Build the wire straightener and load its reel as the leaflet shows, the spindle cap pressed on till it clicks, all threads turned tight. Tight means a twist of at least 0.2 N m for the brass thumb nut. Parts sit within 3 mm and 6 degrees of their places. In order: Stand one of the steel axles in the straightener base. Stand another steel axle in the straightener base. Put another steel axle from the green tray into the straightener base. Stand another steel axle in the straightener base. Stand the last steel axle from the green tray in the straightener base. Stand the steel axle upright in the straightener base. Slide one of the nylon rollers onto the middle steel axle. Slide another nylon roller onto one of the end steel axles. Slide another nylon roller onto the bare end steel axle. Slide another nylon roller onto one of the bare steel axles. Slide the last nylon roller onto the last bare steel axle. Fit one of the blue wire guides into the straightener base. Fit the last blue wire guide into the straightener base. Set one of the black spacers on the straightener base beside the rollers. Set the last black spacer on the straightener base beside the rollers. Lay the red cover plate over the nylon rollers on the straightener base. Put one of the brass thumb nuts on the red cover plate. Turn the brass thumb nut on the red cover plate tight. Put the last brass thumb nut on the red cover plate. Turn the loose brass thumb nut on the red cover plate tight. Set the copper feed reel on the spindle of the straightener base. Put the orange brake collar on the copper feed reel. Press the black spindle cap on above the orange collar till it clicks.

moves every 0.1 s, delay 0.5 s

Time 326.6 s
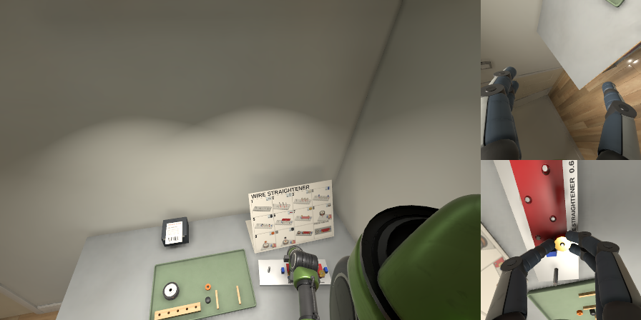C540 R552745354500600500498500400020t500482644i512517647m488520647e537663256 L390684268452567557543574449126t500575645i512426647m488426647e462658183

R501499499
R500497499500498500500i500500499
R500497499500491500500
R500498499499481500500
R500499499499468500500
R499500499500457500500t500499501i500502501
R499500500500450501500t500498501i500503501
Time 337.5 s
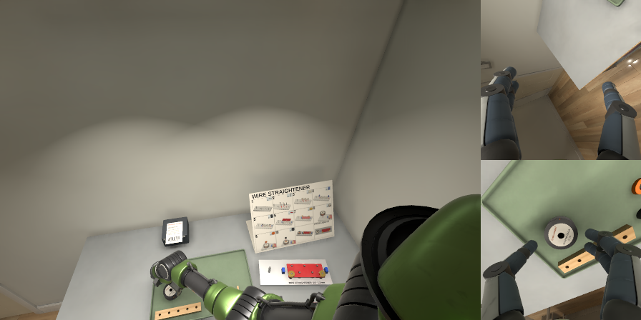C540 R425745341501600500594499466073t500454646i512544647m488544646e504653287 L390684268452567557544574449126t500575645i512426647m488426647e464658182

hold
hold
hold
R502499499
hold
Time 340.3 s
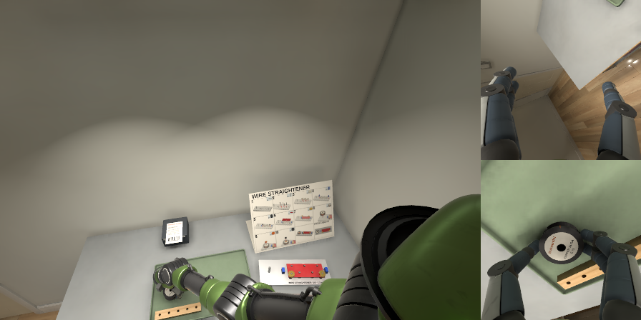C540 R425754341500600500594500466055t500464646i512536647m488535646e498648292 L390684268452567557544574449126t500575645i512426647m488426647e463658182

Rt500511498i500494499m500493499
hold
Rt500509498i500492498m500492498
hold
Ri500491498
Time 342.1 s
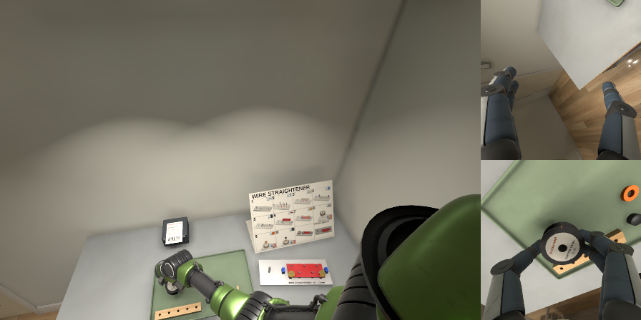C540 R433740342500600500594500466047t500468645i512532647m488533646e515658282 L390684268452567557544574449126t500575645i512426647m488426647e463658182

R571500512
R570500512
R570500513
R570499513
R570500512500501499500
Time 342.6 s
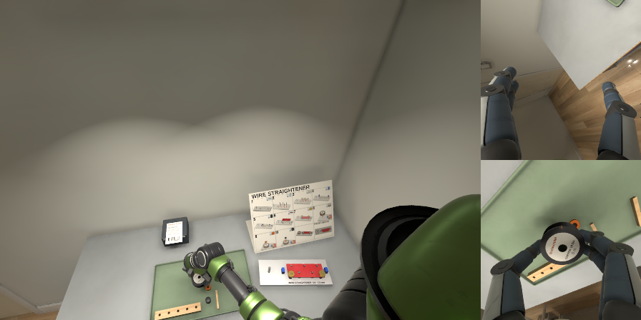C540 R458738347499600500594501466047t500468645i512532647m488533646e527661275 L390684268452567557543574449126t500575645i512426647m488426647e463658182

R570499512
R570500512
R569500512
R567500512
R558503510
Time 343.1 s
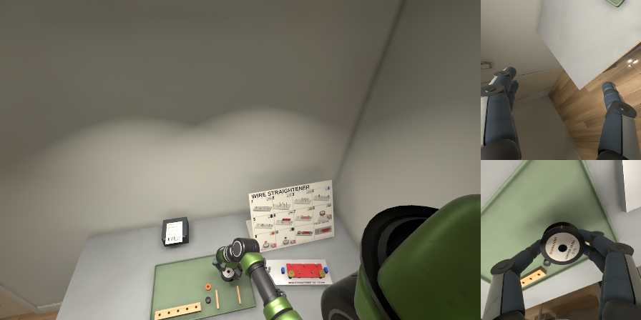C540 R487738352499600500594501466047t500468645i512532647m488533646e535663268 L390684268452567557543574449126t500575645i512426647m488426647e463658183

R547506508
R530506505
hold
hold
hold
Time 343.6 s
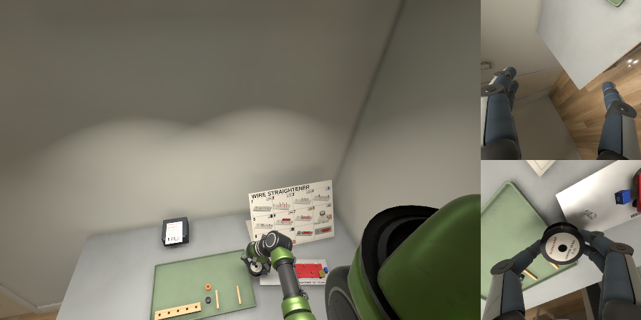C540 R519738358499600500594501466047t500468645i512532647m488533646e538663268 L390684268452567557543574449126t500575645i512426647m488426647e463658183

hold
hold
hold
hold
R499499499
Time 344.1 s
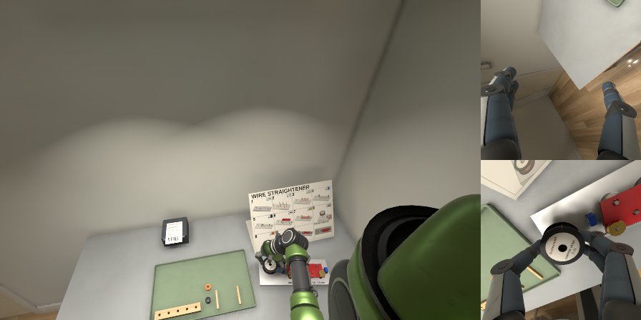C540 R529740360500600500594500466047t500468645i512532647m488533646e539663270 L390684268452567557543574449126t500575645i512426647m488426647e463658182

hold
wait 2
R500500500499500498500
R500501501499500497500
R500503500499500497500
R499506498499500498500
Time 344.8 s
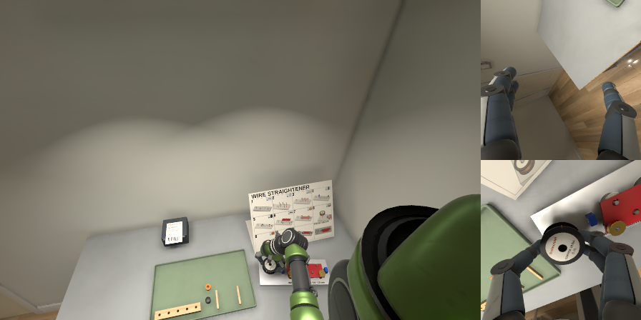C540 R528740360500600500594500466047t500468645i512532647m488533646e539663270 L390684268452567557543574449126t500575645i512426647m488426647e463658183

R500511497
R500515498
R500519499
R500520500
R500519499
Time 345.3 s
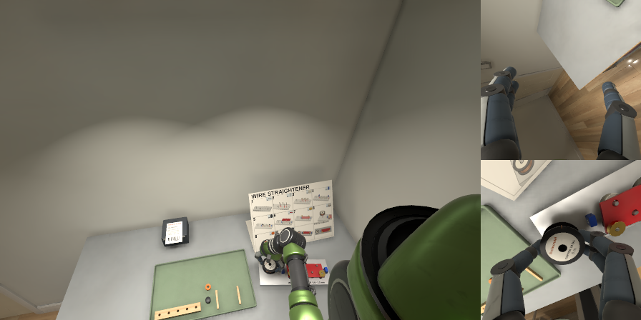C540 R528741360503600499594497466047t500468645i512532647m488533646e538663271 L390684268452567557543574449126t500575645i512426647m488426647e463658182

R501515499
R501510498
R500504499
hold
hold
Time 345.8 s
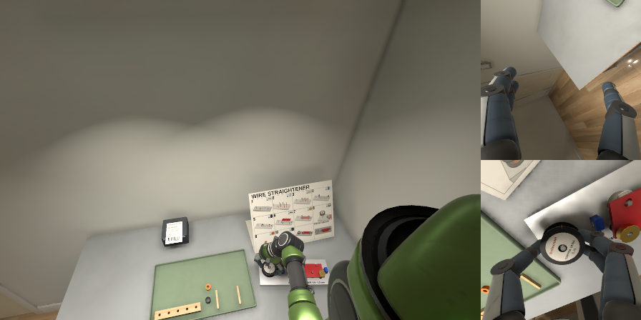C540 R528749360503600498594496466047t500468645i512532647m488533646e539662274 L390684268452567557543574449126t500575645i512426647m488426647e463658183

hold
Rt500505500i500493499m500493499
Rt500502500i500498500m500498500
Rt500499500i500501500m500501500
Rt500498500i500502500m500502500
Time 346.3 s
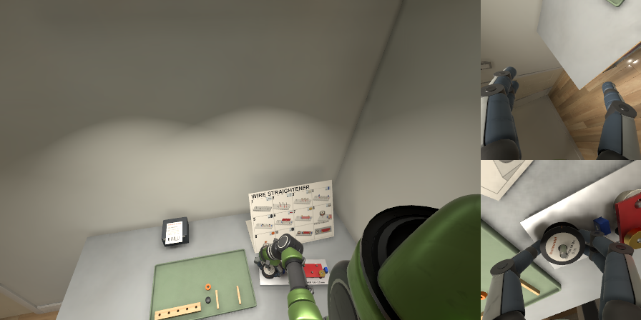C540 R528751360503600499594497466047t500469645i512533647m488533646e539662275 L390684268452567557543574449126t500575645i512426647m488426647e463658183

Rt500496500i500503500m500503500
Rt500494500i500504500m500504500
Rt500489501i500507500m500507500
Rt500488501i500505500m500505500
Rt500488501m500502500
Rt500490501
R500499499t500492501
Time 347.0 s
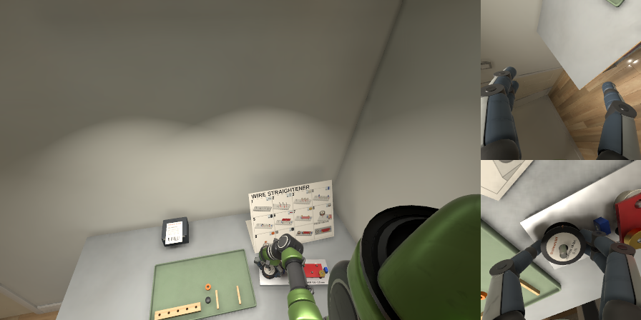C540 R528751360503600499594497466053t500467644i512536647m488537647e539662275 L390684268452567557543574449126t500575645i512426647m488426647e463658183

R499488499t500496500
R497475499t500503500i500496500m500496500
R487465495500501500500t500511500i500488500m500488500
R473464491500502500500t500511500i500493500m500501500
R455473488500503501500t500511500i500502500m500503500
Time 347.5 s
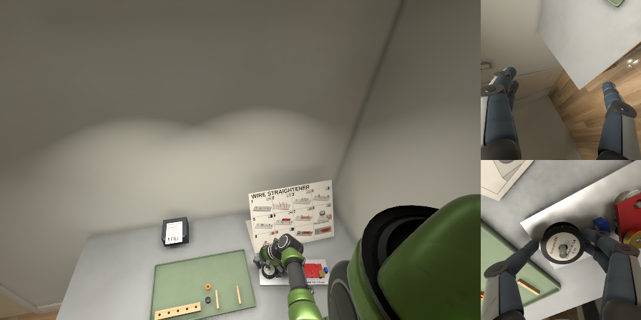C540 R528751360503600499594497466069t500455646i512541647m488541647e539662275 L390684268452567557543574449126t500575645i512426647m488426647e462658183

R441485485501504501500t500512500
R433495484501505501500t500503500i500498500m500498500
R430499482501505501500t500501499i500491499m500493499
R430499483501505502500t500504500i500497500m500497500
R429499482501505502500i500495500m500491500
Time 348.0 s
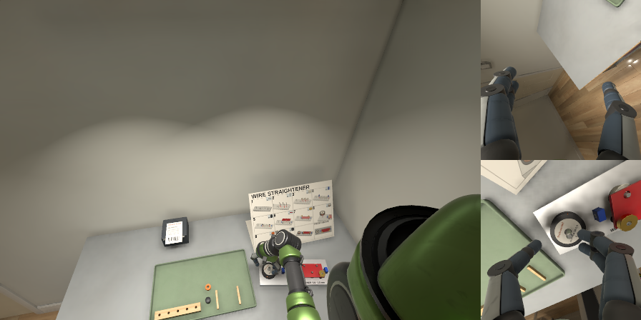C540 R521740358503600498593496464055t500464646i512534647m488538647e538663269 L390684268452567557543574449126t500575645i512426647m488426647e462658183

R429499482501505502500t500505500i500495500m500488500
R430500483501505502500t500503500
R433505484500505502500i500494500m500495500
R440512485500505502500t500503500i500498500
R456522488t500506498i500496499m500497499
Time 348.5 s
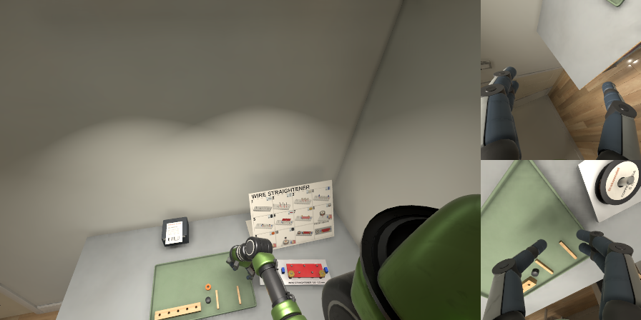C540 R495739352503600499591497458046t500471646i512532647m488535646e537663266 L390684268452567557543574449126t500575645i512426647m488426647e463658183

R474528492t500500499i500498500m500499500
R489523496t500498500m500499500
Rt500497501
hold
hold
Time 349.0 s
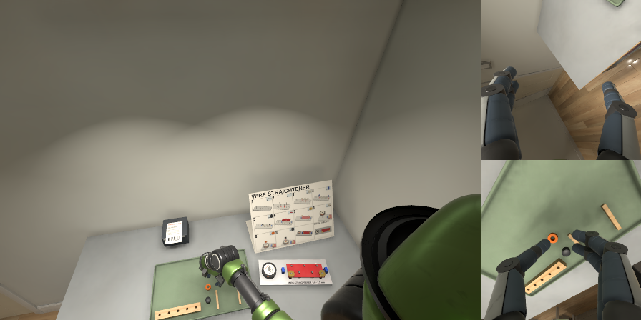C540 R468741346501600500587498452032t500476646i512526647m488525647e532663270 L390684268452567557544574449126t500575645i512426647m488426647e463658183

hold
R500503499
R500507500
R500512500
R501515500
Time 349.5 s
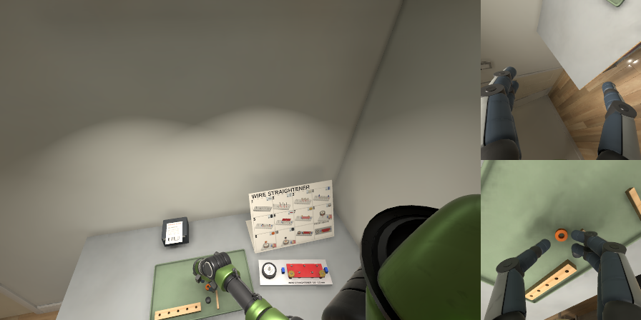C540 R463748345501600500587499451032t500475645i512524647m488524646e529662273 L390684268452567557543574449126t500575645i512426647m488426647e463658182

R501515499
R501513499
hold
hold
hold
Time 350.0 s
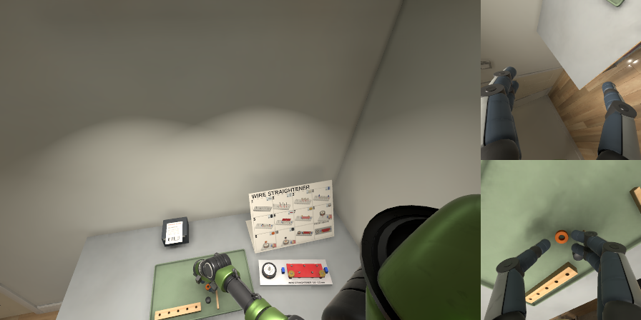C540 R463751345501600500587499451032t500475646i512524647m488524646e528662275 L390684268452567557544574449126t500575645i512426647m488426647e463658183

R501501499t500504500i500496500m500496500
Rt500505500i500495500
Ri500495500m500495500
R501501499500500500500t500505500i500495500m500496500
Rt500505500i500495500m500496500
Rt500505500i500495500m500495500
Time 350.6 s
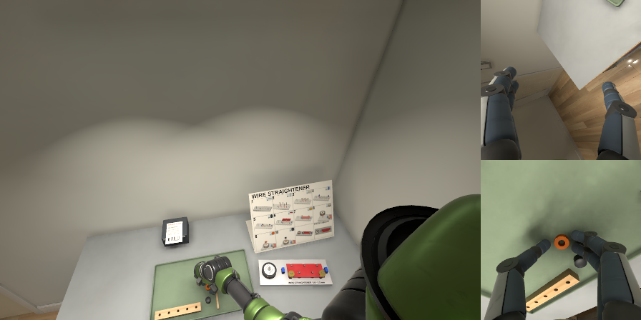C540 R463755345500600500587500451031t500475645i512524647m488523646e527661276 L390684268452567557543574449126t500575645i512426647m488426647e463658183

Rt500505500i500495500
Rt500499500i500498500m500501500
Rt500503499i500498499m500498499
hold
Rt500505499i500498499m500497499
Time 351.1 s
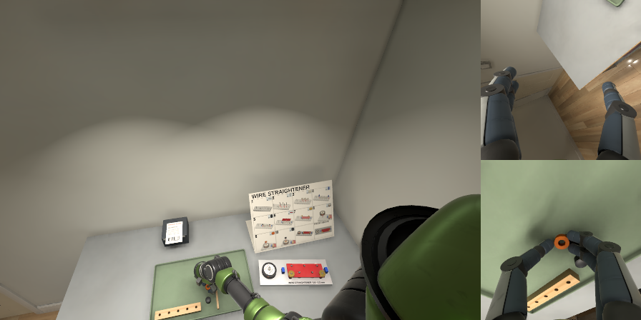C540 R463755345500600500587500451018t500482645i512516647m488517646e527661276 L390684268452567557544574449126t500575645i512426647m488426647e463658183

hold
Rt500504499
hold
hold
R502489499
R504476499
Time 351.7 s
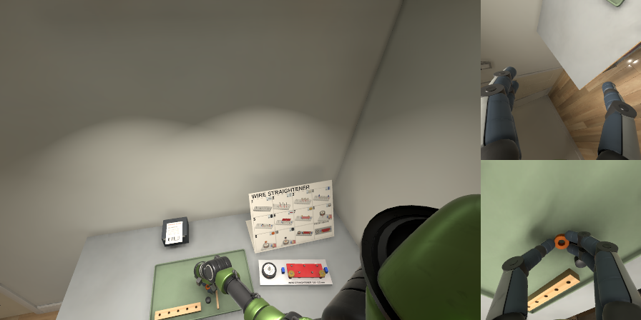C540 R463755345500600500587500451016t500483646i512515647m488516646e527661276 L390684268452567557544574449126t500575645i512426647m488426647e463658183

R509462501
R518457503
R533463507
R547471510
R558483513
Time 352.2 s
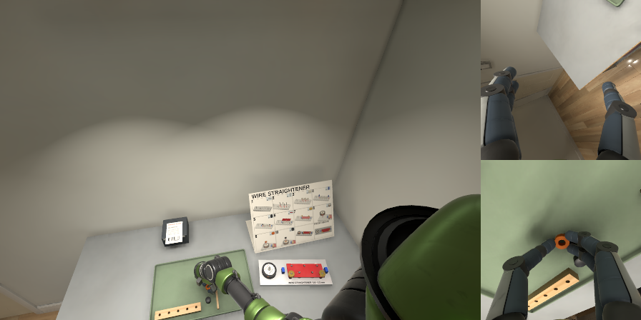C540 R463752345500600500587500451015t500483645i512515647m488516646e528662274 L390684268452567557544574449126t500575645i512426647m488426647e463658182

R565492514
R568498515500501500500
R569499515
R569500515
R569499515
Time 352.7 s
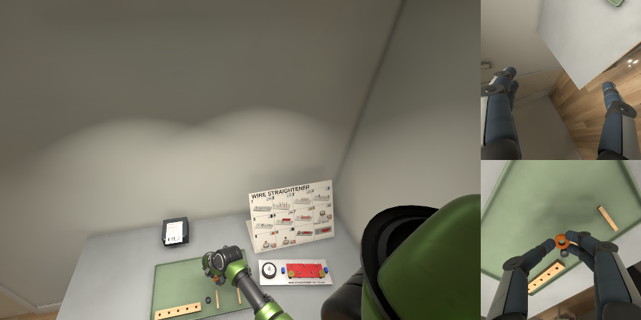C540 R474739348500600500587500451015t500483645i512515647m488516646e534663269 L390684268452567557543574449126t500575645i512426647m488426647e463658183

R568500515
R565501514
R557504513
R546506510
R529506506
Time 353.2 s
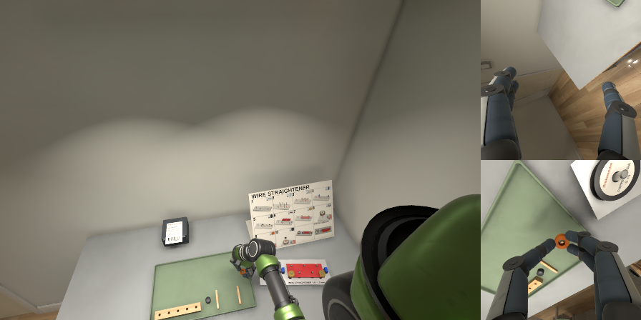C540 R505738355499600500587501450015t500483645i512515647m488516646e538663263 L390684268452567557543574449126t500575645i512426647m488426647e463658183

hold
hold
R501499499
R500499499500500499500
hold
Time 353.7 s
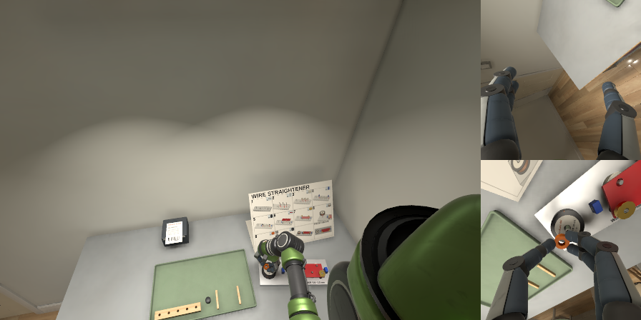C540 R527739360499600500587501450015t500483645i512515647m488516646e538663267 L390684268452567557543574449126t500575645i512426647m488426647e462658183

hold
hold
R501501499
R501502500
R501504499
R500506498
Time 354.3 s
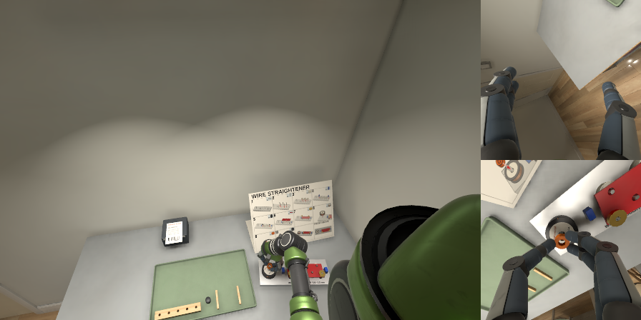C540 R528740360500600500587500450015t500483645i512515647m488516646e538663268 L390684268452567557543574449126t500575645i512426647m488426647e463658183

R500509497
R500512498
R500512499
R500510499
R500506500
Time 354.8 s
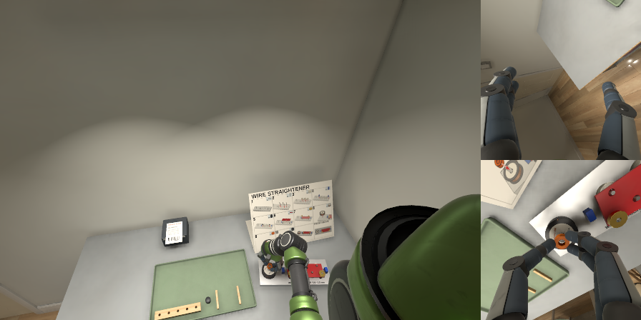C540 R529741360500600500587500450015t500483645i512515647m488516646e538663268 L390684268452567557543574449126t500575645i512426647m488426647e463658183

hold
hold
R500500499
hold
hold
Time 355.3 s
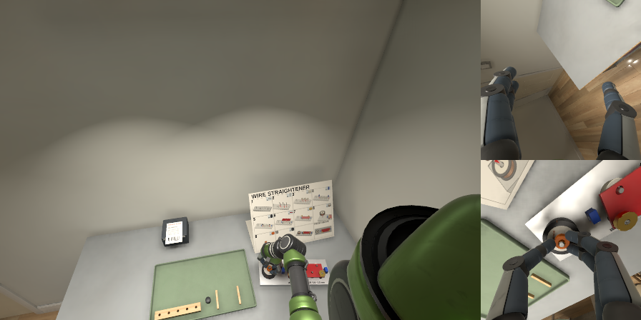C540 R529745360500600500587500450015t500483645i512515647m488516646e538663269 L390684268452567557543574449126t500575645i512426647m488426647e463658183

Rt500501500i500498500m500499500
Rt500499500i500499500m500499500
Rt500498500i500502500m500502500
Rt500497500i500503500m500503500
Rt500497500i500504500m500504500
hold
Rt500497500i500503500
hold
R500494499i500502500
R500483499i500502500
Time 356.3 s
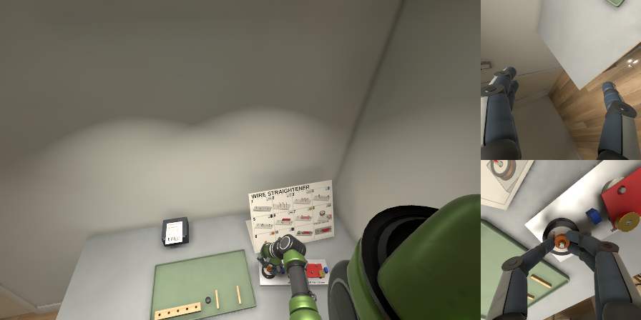C540 R528746360500600500587500450020t500481645i512517647m488519647e538663269 L390684268452567557543574449126t500575645i512426647m488426647e463658183

R491477495t500497500i500504500m500502500
R476479489t500498500i500502500
R459487481
R448493477
R442497474
R440499473
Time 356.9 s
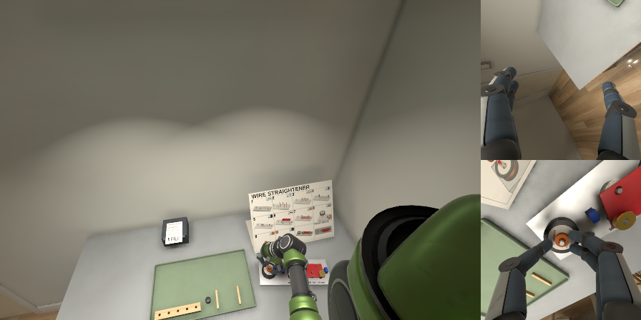C540 R528742360500600500587500450026t500478645i512521647m488521647e538663268 L390684268452567557543574449126t500575645i512426647m488426647e463658182

R439500473
R439500473
R440500473
R440499473
R440499473
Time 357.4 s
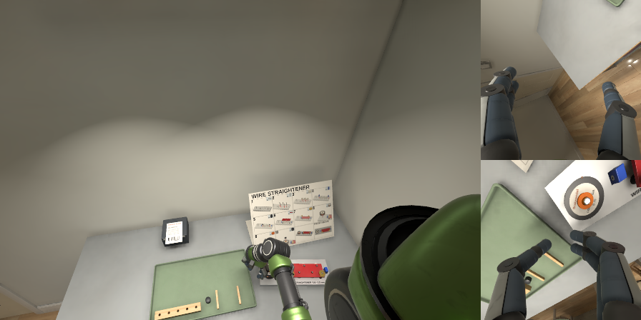C540 R508739351501600500587499450029t500477645i512522647m488522647e538663260 L390684268452567557543574449126t500575645i512426647m488426647e463658183

R439499473500499501500
R444503475
R453509479
R467517485
R482524492
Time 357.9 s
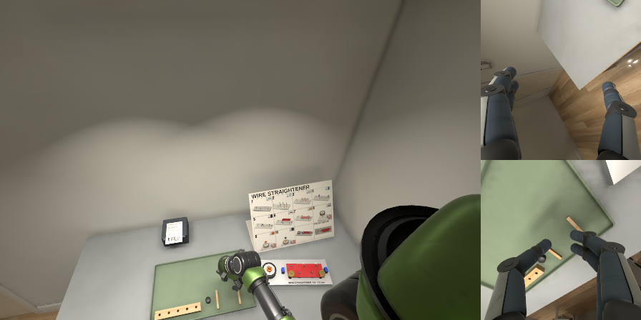C540 R485739342501600500587499450029t500477645i512522647m488522647e540663259 L390684268452567557543574449126t500575645i512426647m488426647e463658183

R493523496
R499515499
hold
hold
R501500499
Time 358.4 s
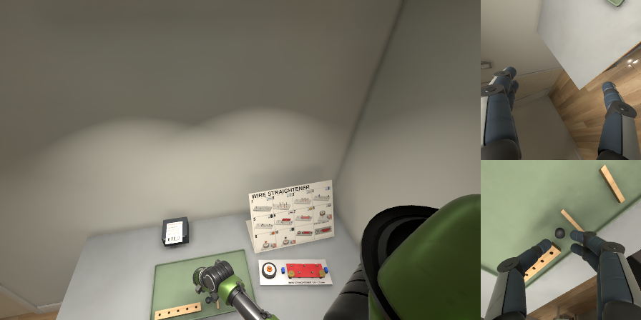C540 R464743333501600500587499451029t500477645i512522647m488522647e536663264 L390684268452567557544574449126t500575645i512426647m488426647e463658183

hold
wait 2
Rt500501500i500499500m500499500
Rt500505499i500495499m500495499
Rt500501500i500498500m500498500
Rt500506499i500495499m500495499
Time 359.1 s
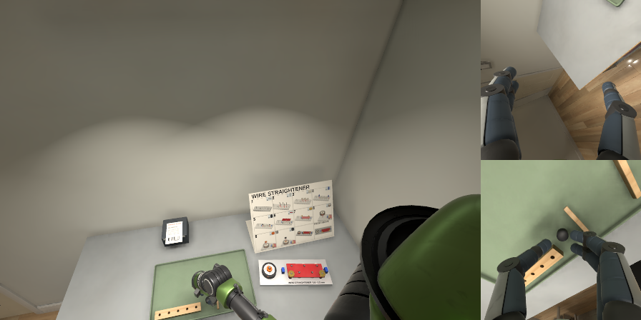C540 R464747333500600500587499451029t500477645i512522647m488522647e535663265 L390684268452567557544574449126t500575645i512426647m488426647e463658183

R501501499t500500501i500501500m500501500
R501504499i500501500m500501500
R502508499
R501513499
R501515499t500499500
R501515499
R501511499
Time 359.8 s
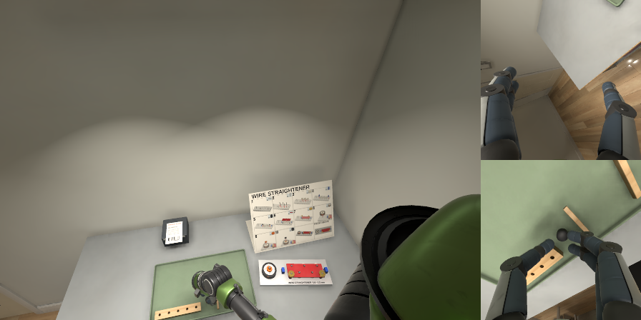C540 R464748332500600500587499451021t500481645i512519646m488519646e535663265 L390684268452567557543574449126t500575645i512426647m488426647e463658183

hold
hold
hold
Rt500506500i500496501m500496501
hold
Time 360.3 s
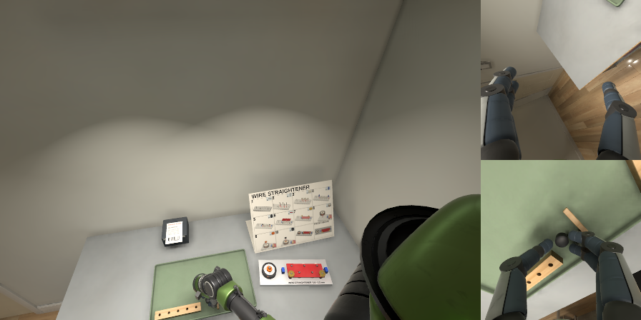C540 R464754332500600500587499451024t500479646i512520646m488520646e534663267 L390684268452567557544574449126t500575645i512426647m488426647e463658183

R500500499t500506500i500495500m500495500
Rt500506500i500494500m500494500
Rt500501499i500498499m500498499
Rt500506497i500495498m500495498
Rt500510495i500492496m500492496
Rt500514494i500490496m500489496
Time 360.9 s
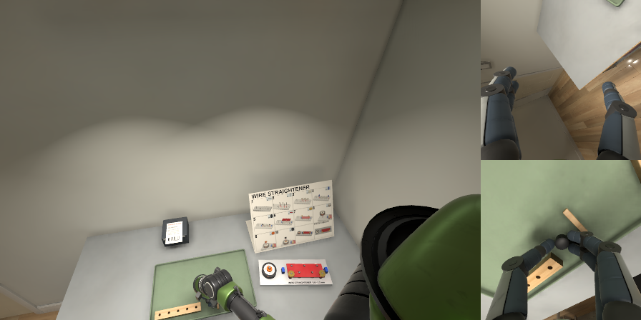C540 R464754332500600500587500451016t500484646i512517647m488517647e533663267 L390684268452567557543574449126t500575645i512426647m488426647e463658183

hold
Rt500512495
hold
hold
R502487500
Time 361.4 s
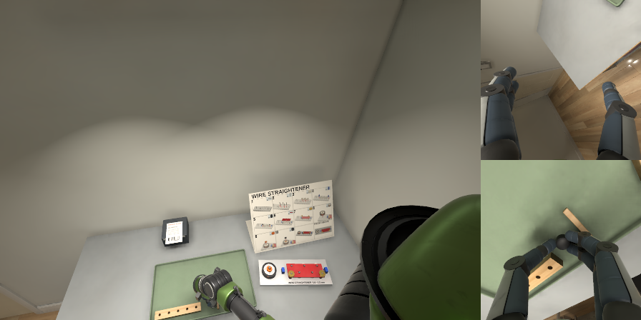C540 R464754332500600500587499451012t500486645i512515646m488515647e533663267 L390684268452567557544574449126t500575645i512426647m488426647e463658183

R504474500
R511461503
R520458507
R534464514
R547474520
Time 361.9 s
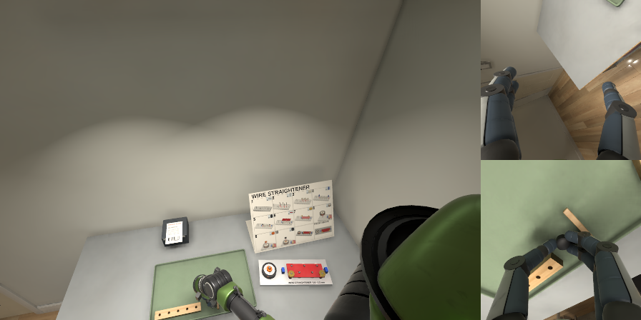C540 R464754332500600500587499451012t500486645i512514646m488515647e534663267 L390684268452567557544574449126t500575645i512426647m488426647e463658183

R558485524500500500500
R563493527
R566498528
R566499528
R567499528
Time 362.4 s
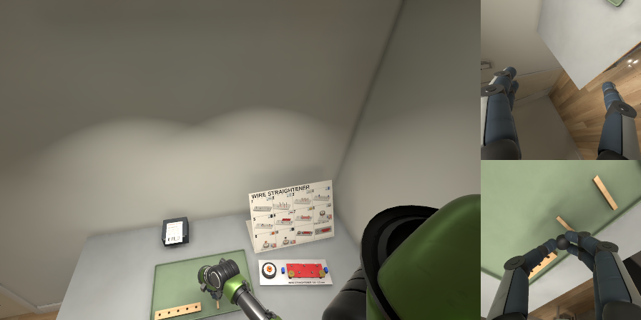C540 R474739337500600500587500451012t500486645i512514646m488515647e539663261 L390684268452567557543574449126t500575645i512426647m488426647e463658183

R566500528
R566500528500501499500
R563501527
R556504523
R545506519
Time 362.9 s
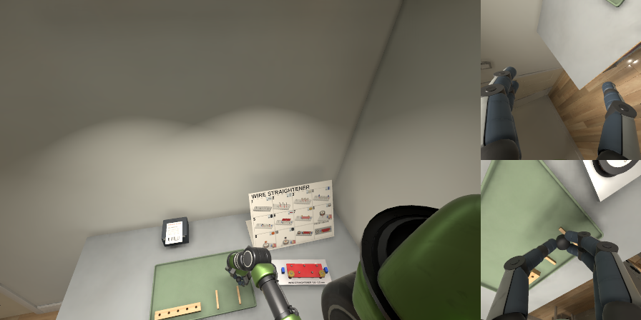C540 R497737347499600500587501451012t500486645i512514646m488515647e539663258 L390684268452567557543574449126t500575645i512426647m488426647e463658183

R529505511
R514503505
hold
hold
R500499499
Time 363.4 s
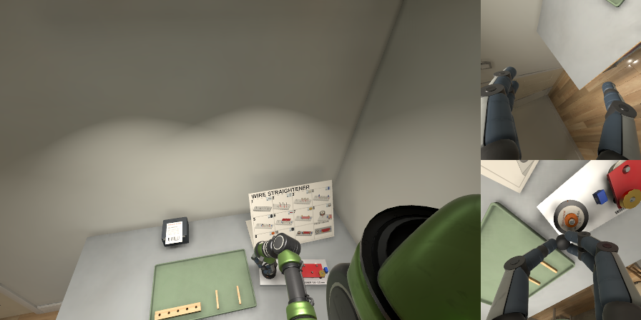C540 R523738358499600500587500450012t500486645i512514646m488515647e538663264 L390684268452567557543574449126t500575645i512426647m488426647e463658183

hold
R500500500499500499500
R500501502497500497500
R499503502496500497500
R498505500
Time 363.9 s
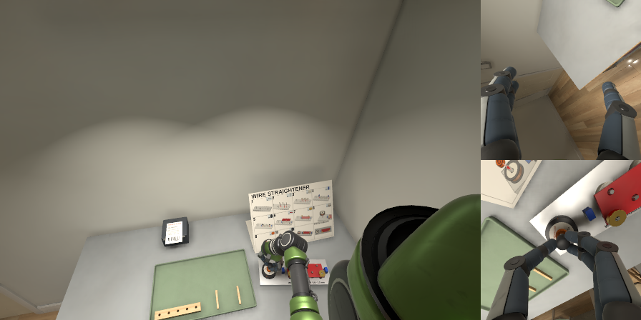C540 R529739360500600500587500450012t500486645i512514646m488515647e538663268 L390684268452567557543574449126t500575645i512426647m488426647e463658183

R499507498498500499500
R499507498
R500507499
R500507499
R500507499
R500507499t500510497m500488496
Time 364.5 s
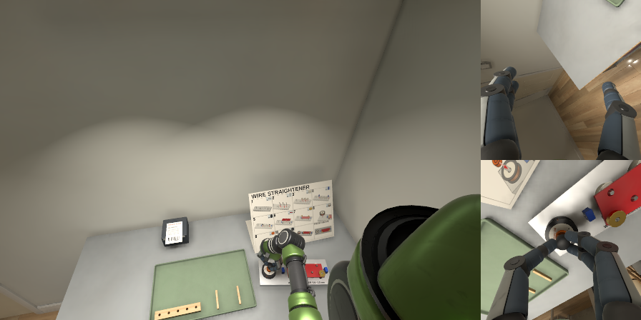C540 R528741360503600496587495450012t500486645i512514646m488515647e538663270 L390684268452567557543574449126t500575645i512426647m488426647e463658182

R500508499
hold
hold
hold
R501503499
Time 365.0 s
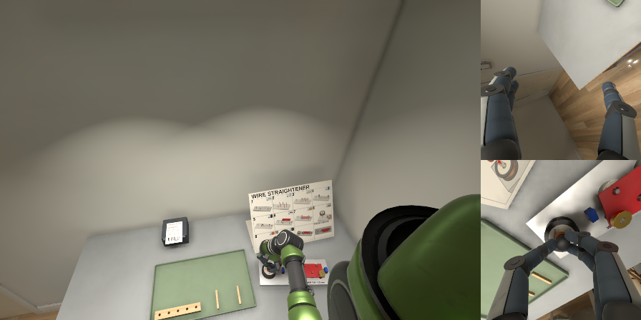C540 R528743361503600496587495450011t500487644i512514646m488515647e538663272 L390684268452567557543574449126t500575645i512426647m488426647e463658183

R501500499
R501498499
R500496499
R500496499
hold
hold
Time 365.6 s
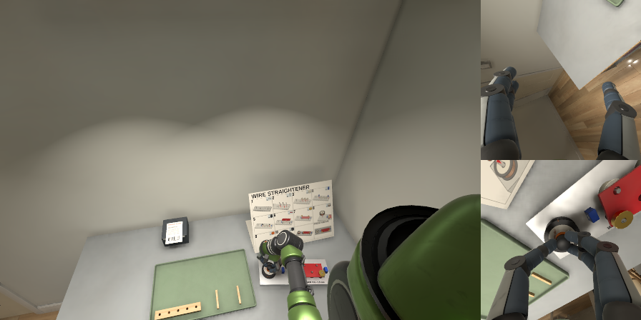C540 R528743361503600496587495450011t500486645i512514646m488515647e538663272 L390684268452567557543574449126t500575645i512426647m488426647e463658183

hold
Rt500506498i500495499m500494498
Rt500501500i500500499m500501500
Rt500499500i500501500m500501500
Rt500497500i500502500m500502500
Rt500497500i500503500m500503500
Rm500502499
